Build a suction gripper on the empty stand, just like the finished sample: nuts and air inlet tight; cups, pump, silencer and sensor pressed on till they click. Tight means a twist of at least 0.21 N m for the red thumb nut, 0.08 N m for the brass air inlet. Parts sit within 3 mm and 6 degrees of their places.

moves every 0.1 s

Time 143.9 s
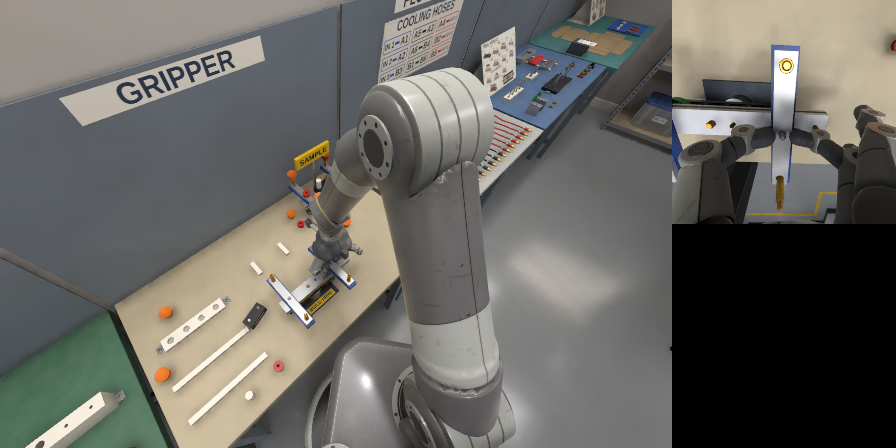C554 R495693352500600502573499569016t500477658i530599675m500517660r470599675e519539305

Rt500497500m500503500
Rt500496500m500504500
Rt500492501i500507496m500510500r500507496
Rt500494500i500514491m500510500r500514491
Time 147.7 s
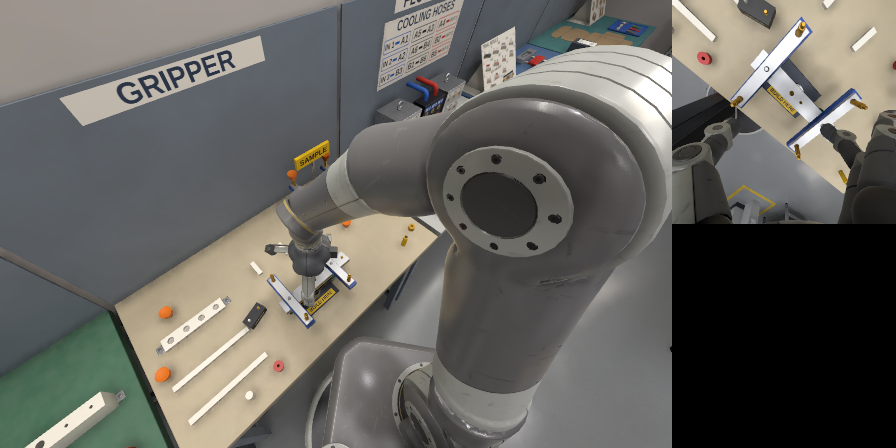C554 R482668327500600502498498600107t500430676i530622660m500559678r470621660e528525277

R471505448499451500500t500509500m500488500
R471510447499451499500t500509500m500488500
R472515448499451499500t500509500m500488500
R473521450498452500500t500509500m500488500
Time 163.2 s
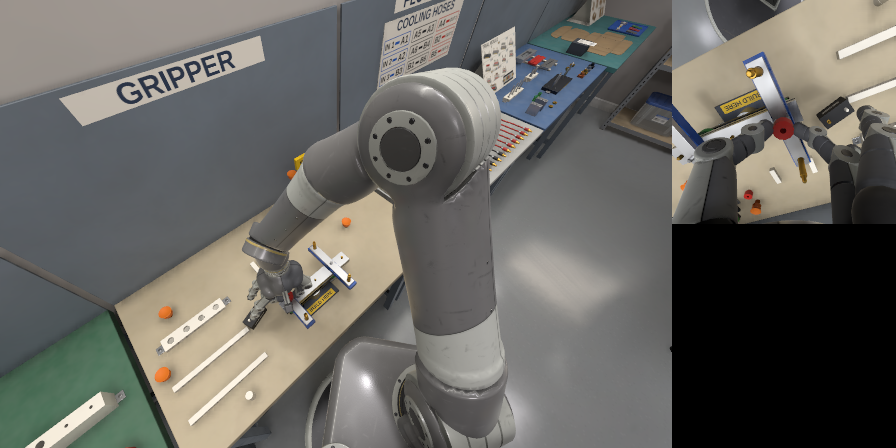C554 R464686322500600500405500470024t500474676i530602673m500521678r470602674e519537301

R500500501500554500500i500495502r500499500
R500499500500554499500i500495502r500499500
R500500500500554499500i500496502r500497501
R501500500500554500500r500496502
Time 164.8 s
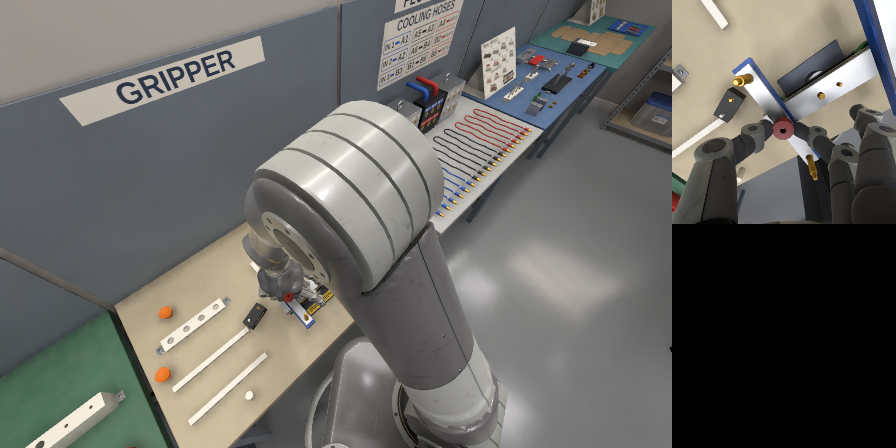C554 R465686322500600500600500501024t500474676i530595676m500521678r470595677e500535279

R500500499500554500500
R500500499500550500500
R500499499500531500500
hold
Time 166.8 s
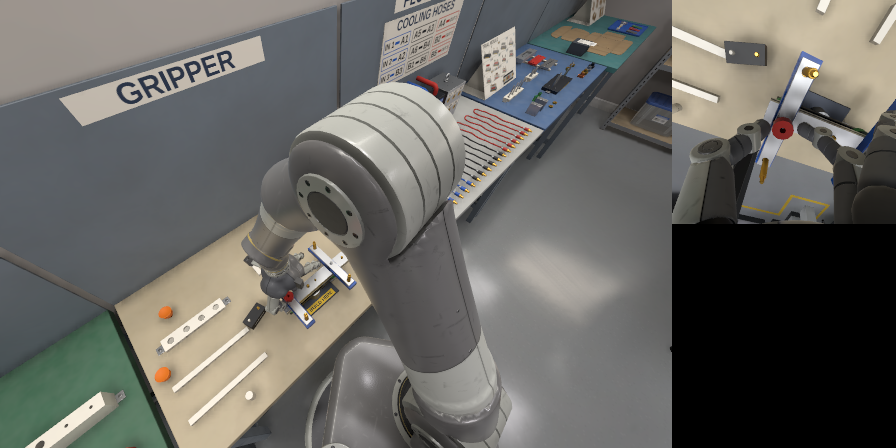C554 R464686323500600500536500593036t500469676i530622659m500529678r470622659e506535287

R499500499499447500500i500503497
R499500500499447500500r500501499
R500500501500447500500i500504496
R500499500500447500500
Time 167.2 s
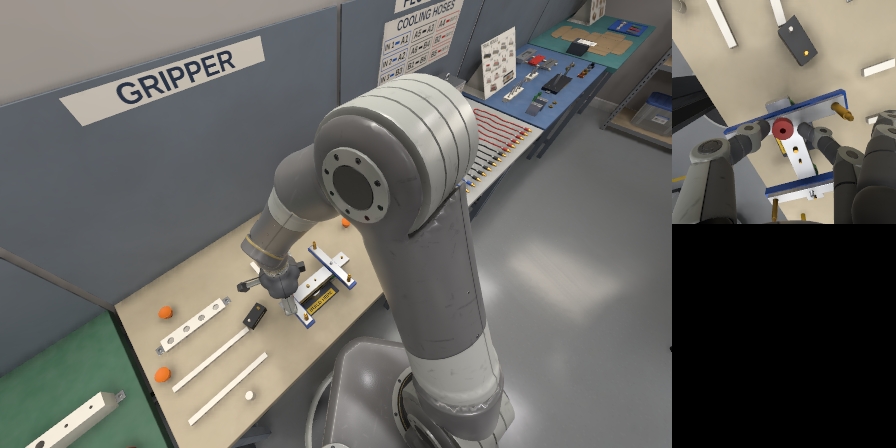C554 R464686323500600500456500590037t500469676i530622660m500529678r470625657e511535292

R500499499499447500500
R500500500499447500500i500505496
R500500500500447500500
R500500499500447500500i500503497
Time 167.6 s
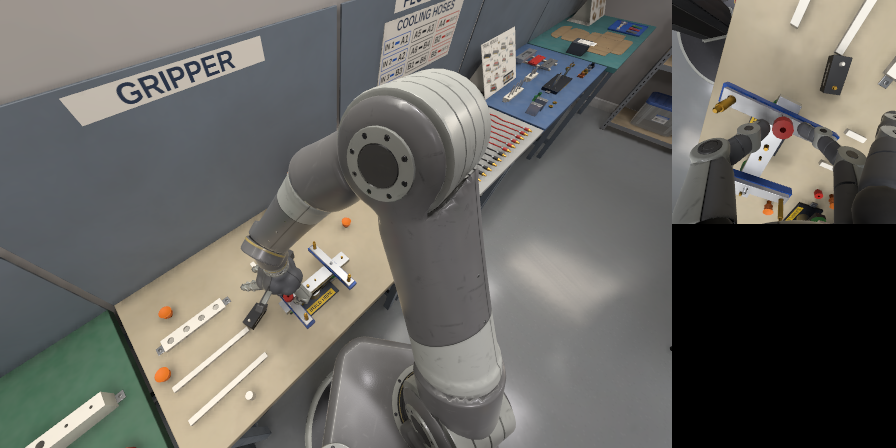C554 R464686323500600500408500539037t500469676i530624658m500529678r470625657e515536297

R500500499500447500500
R501500500500447500500
R501500500500447500500
R500500499499447500500
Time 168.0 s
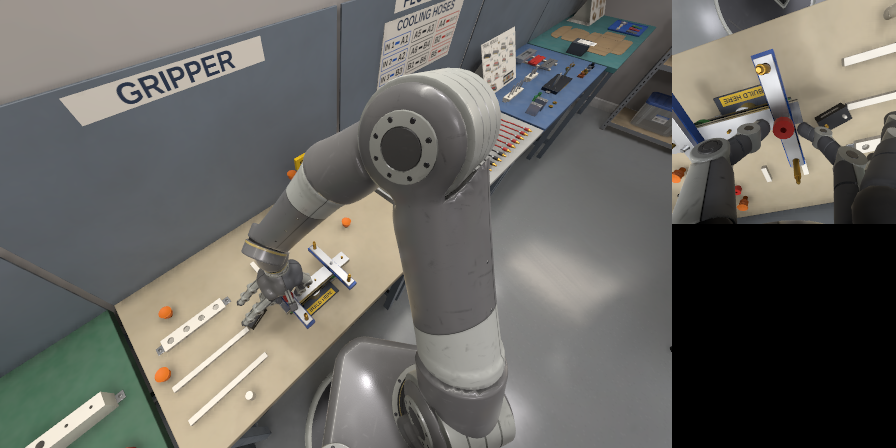C554 R464686322500600500409500459037t500469676i530625656m500529678r470625657e520538302

R500500499499447500500
R501500500500447500500
R501501500500447500500
R501500500500447500500
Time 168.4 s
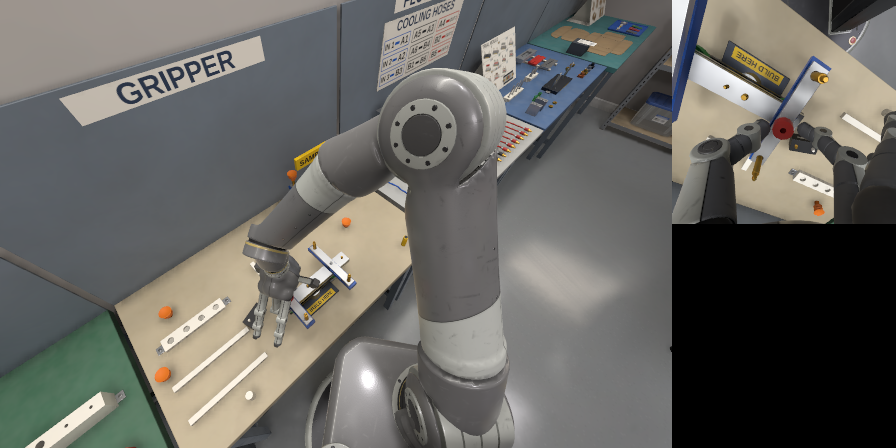C554 R464686322500600500478500402037t500469676i530625656m500529678r470625657e526540309

R501500500500447500500
R501500500500451500500
R500500500500470500500
R499500500500490500500
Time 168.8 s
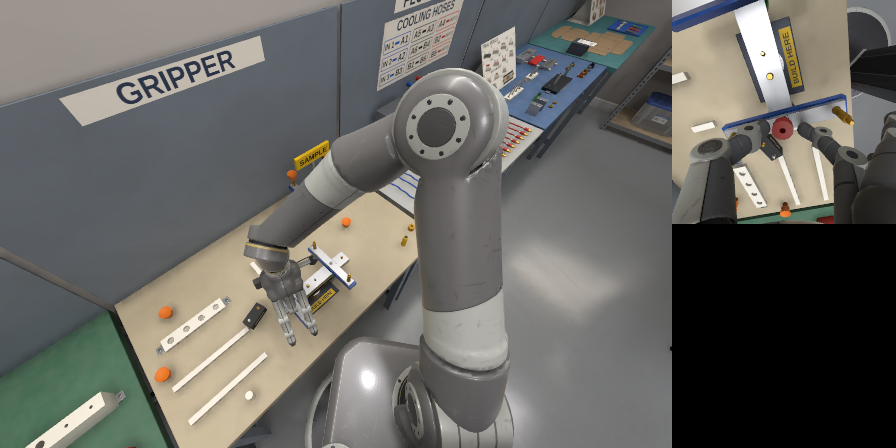C554 R464686322500600500544500410037t500469676i530625656m500529678r470625657e530543313

hold
hold
Rt500505500m500495500
R501500500500501500500t500506500
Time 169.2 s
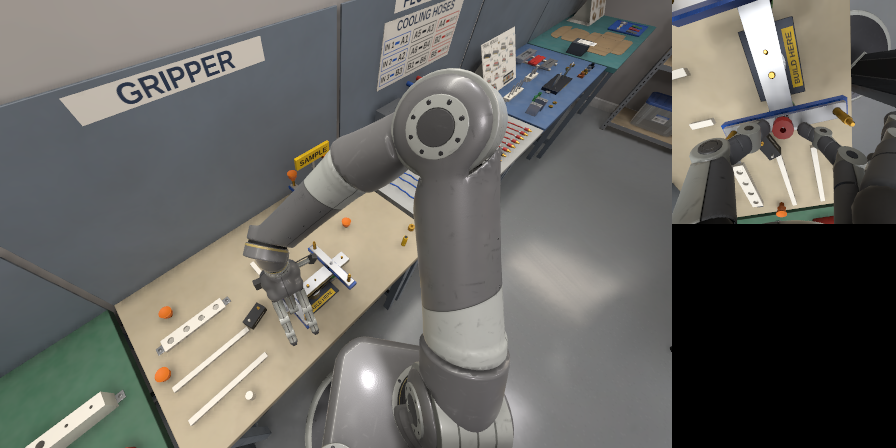C554 R464686322500600500545500411036t500469676i530625656m500529678r470625657e530543314

Rm500495500
R500500500500501500500t500506500m500495500
R500500500500502500500t500500499m500495500
R500500499500505500500t500503499i500499501m500497499
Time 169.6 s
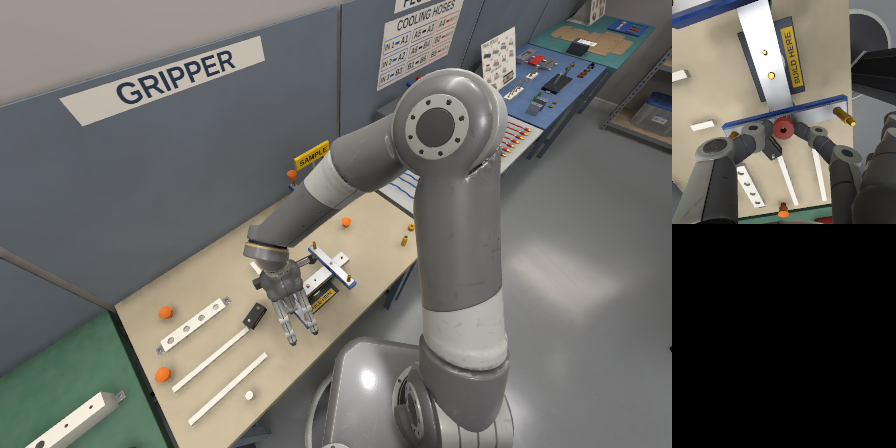C554 R464686322500600500544500410025t500474676i530625656m500523678r470625657e530543313

R500500499500523500500t500508497i500495504m500490496r500496504
R500500500500542500500t500515495i500493506m500482492r500493506
R500499500500551500500t500517494i500493506m500479491r500493506
R500499500500554500500i500492506r500492506
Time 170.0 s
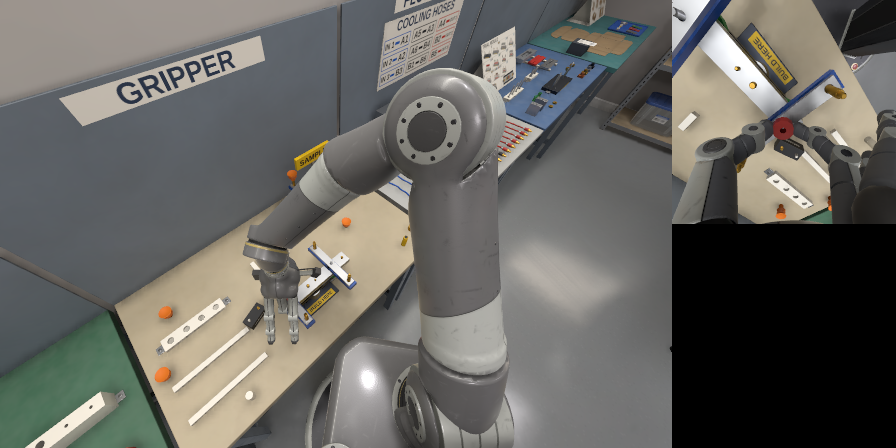C554 R464686322500600500491500400022t500475676i530619662m500521677r470619662e526541310

R500499500500554500500i500492506m500479491r500492506
R500499499500554500500i500492506r500492506
R500499500500554500500i500492505r500492505
R500499500500555500500i500492505r500492505
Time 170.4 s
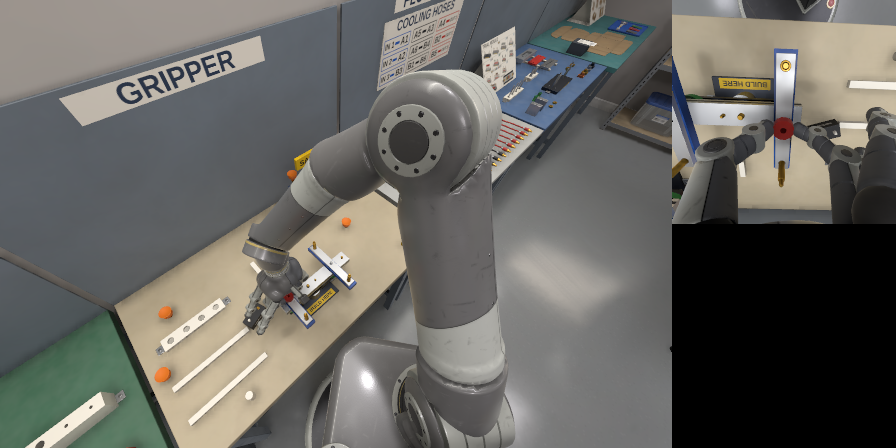C554 R464686322500600500420500440022t500475676i530610669m500521677r470610669e521538304

R500499500500554500500i500492505r500492505
R500499500500554500500i500492505r500492505
R500499500500554500500
R500499500500554500500
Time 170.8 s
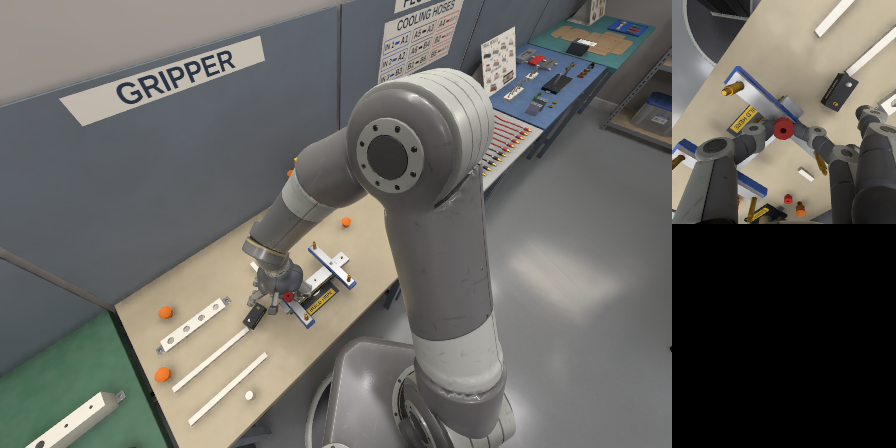C554 R464686322500600500402500520022t500475676i530600674m500521677r470601674e516537298

R500499500500554500500
R500499500500554500500
R500499500500554499500
R500499500500554499500
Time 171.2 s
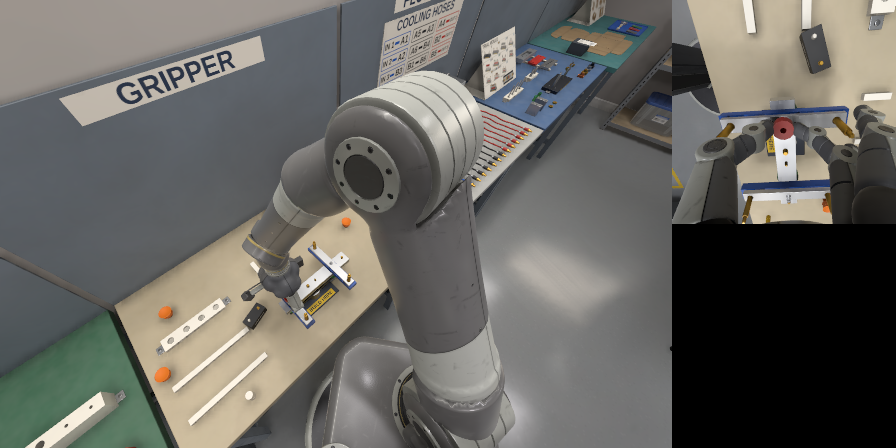C554 R464686323500600499449501586022t500475676i530599675m500521677r470599675e511535293

R500499500501554500500
R500499500501554500500
R500499500500554500500
R500499500500554500500
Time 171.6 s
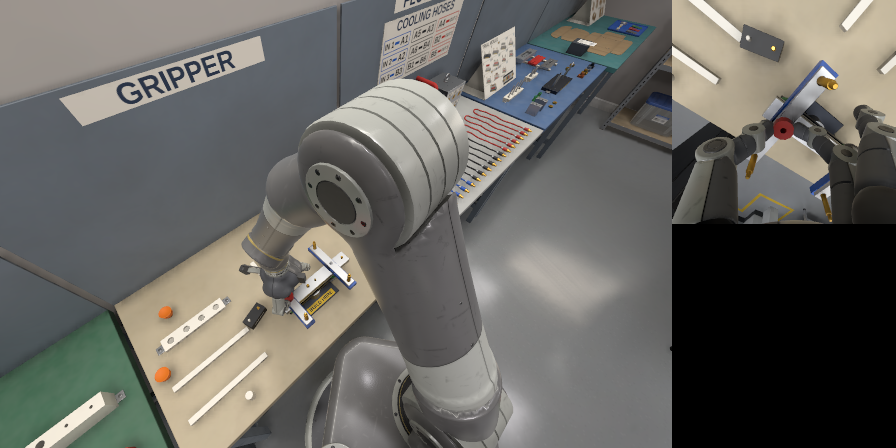C554 R464686323500600500519500598022t500475676i530599675m500521677r470599675e507535288

R501499500500554500500
R501499499501554500500
R500499499501554500500
R500499499500554500500
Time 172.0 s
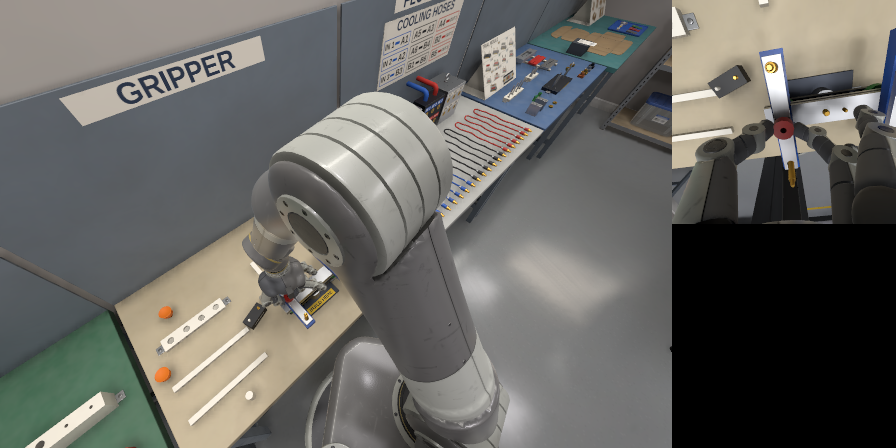C554 R464686322500600500590500543022t500476676i530599675m500521677r470599675e502535282

R501499500500554500500
R501499500500553500500
R500499499500554500500
R500499499500552500500
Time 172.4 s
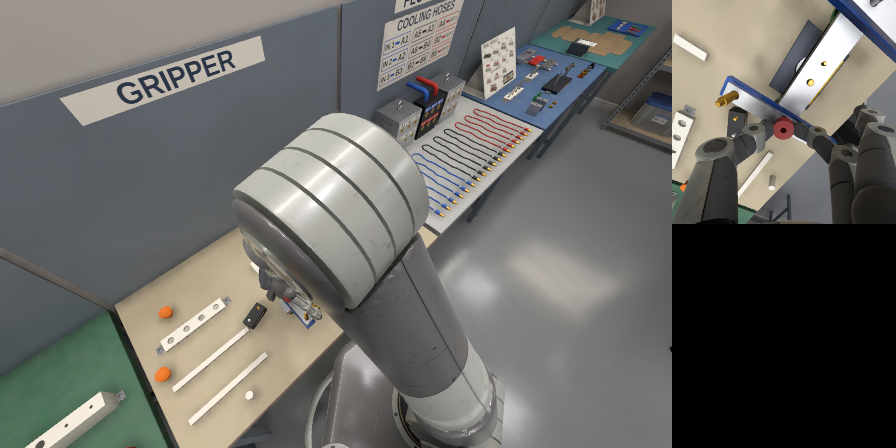C554 R464686322500600500593500462022t500476676i530599675m500521677r470599675e497536277

R500499499500533500500
R501499500500512500500
R501499500
hold
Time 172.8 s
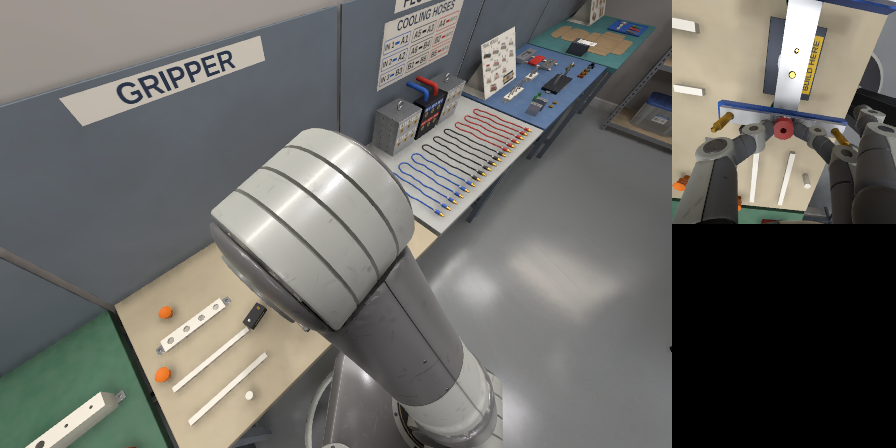C554 R464686322500600500577500436022t500476676i530599675m500521677r470599675e495536274

Rt500513496m500483494
Rt500505499m500493498
R501499499500498500500t500499500m500501500
R501499500500494500500t500498500m500502500
R500500500500488500500t500497500m500503500
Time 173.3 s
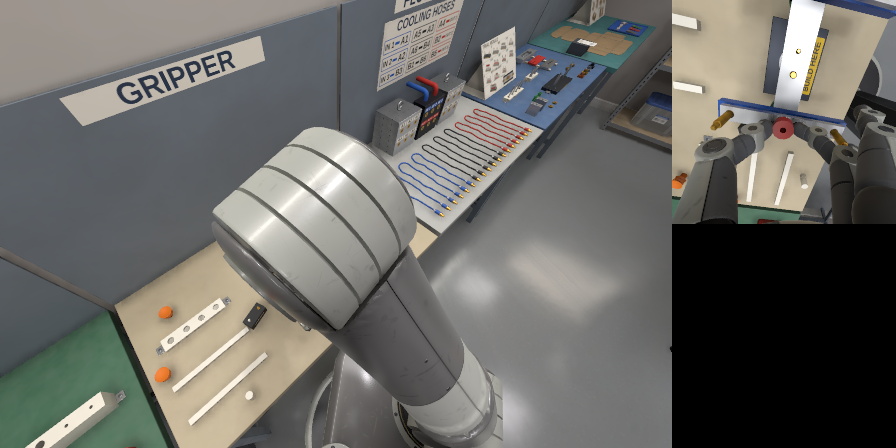C554 R464686322500600500580500439026t500473676i530599675m500522678r470599675e496536275

R500500500500472500500t500497500m500504500
R500500500500455500500t500496500i500512493m500505500r500511493
R501499501500448500500i500518488r500514491
R501499501500447500500i500518487m500503500r500515490
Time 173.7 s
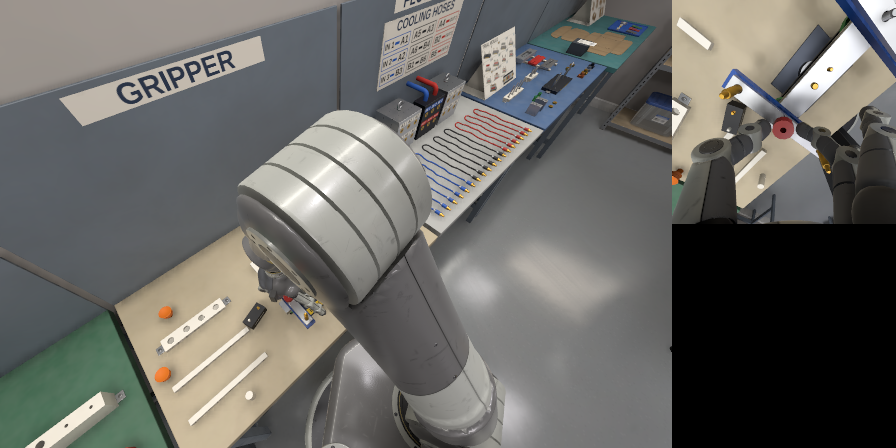C554 R464686322500600500600500494034t500470676i530609670m500527678r470607670e499535279

R500500500500446500500i500512491r500515489
R499500500500447500500i500509493r500512491
R500499501500447500500i500506495r500508493
R500499501500447500500i500504497
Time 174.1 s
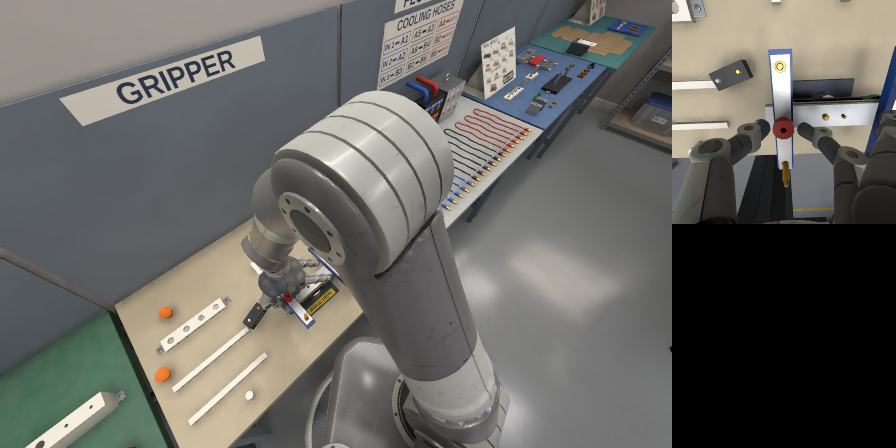C554 R464686323500600500572499570036t500469676i530622659m500529678r470623659e504535284

R500500500499447500500r500502498
R499500500499447500500
R500500500500447500500
R500500500500447500500
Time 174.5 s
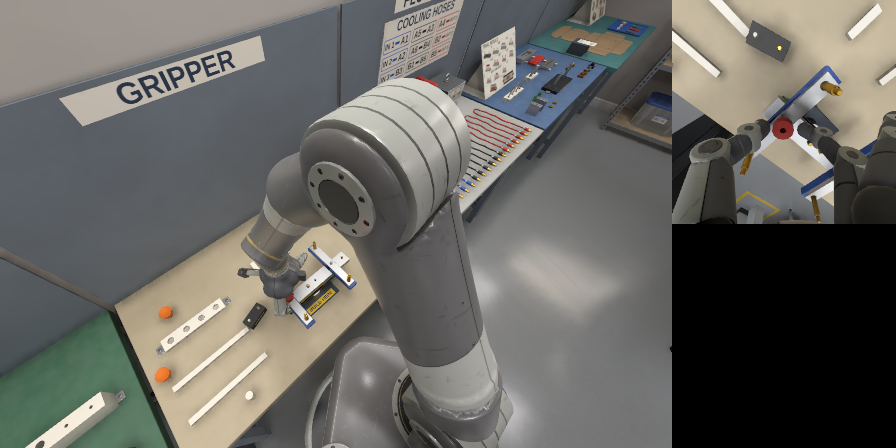C554 R464686323500600500498500600037t500469676i530625657m500529678r470625657e508535289

R500500499499446500500
R500500500499447500500
R500500500500447500500
R500499500500447500500
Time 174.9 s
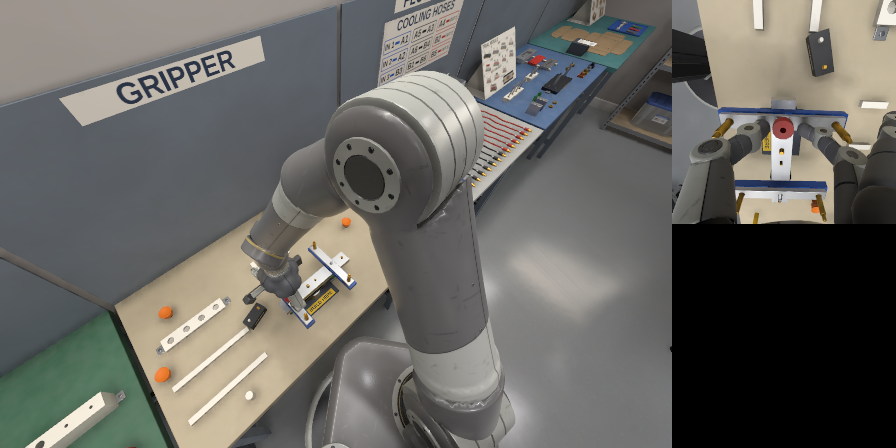C554 R464686322500600500425500566037t500469676i530625657m500529678r470625657e513535294

R500499499499447500500
R500500500499447500500
R500501500500447500500
R500500499500447500500
